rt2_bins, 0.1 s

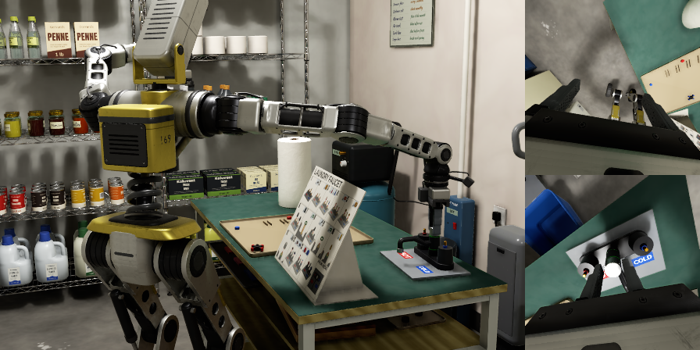R 325 -688 103, 0 0 -100, -91 -42 0, 35. L 511 264 410, 0 0 -100, 2 -100 0, 110. Base. Camera -1358 -988 581, 88 43 -19, 44 -90 -2

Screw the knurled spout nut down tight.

0 128 128 128 128 128 171 175 128 128 128 128 128 128 0 128 128 128
